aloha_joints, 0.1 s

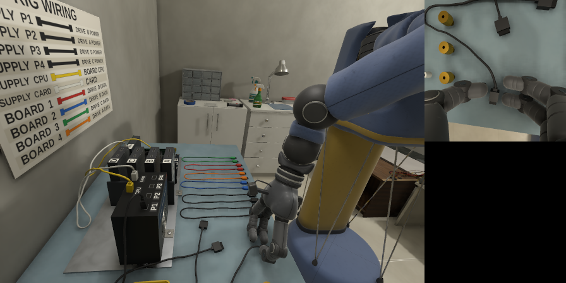R joints 107 11 122 121 46 -22 -31, 478 -733 812, 22 -26 -94, -97 4 -24, 22, tips 0 -23 159, 15 21 160, -15 21 160. Torso joints 684. Base. Camera 787 -902 1231, -91 9 -41, 7 100 7
[1.860, 0.195, 2.135, 2.108, 0.811, -0.392, -0.541, 0.14, 0.000, -0.023, 0.159, 0.015, 0.021, 0.160, -0.015, 0.021, 0.160, 0.684, 0.000, 0.000, 0.000]

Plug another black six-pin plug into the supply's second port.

[1.855, 0.194, 2.140, 2.106, 0.809, -0.397, -0.537, 0.14, 0.000, -0.023, 0.159, 0.015, 0.022, 0.160, -0.015, 0.022, 0.160, 0.684, 0.000, 0.000, 0.000]
